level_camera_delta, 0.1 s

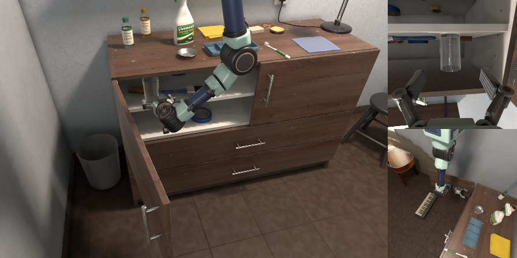R -148 645 1012, -34 23 91, -93 2 -36, 96. Base. Camera 1392, 1 62 78, 100 -1 0

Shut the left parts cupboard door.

R507476464490494494500 B500500500
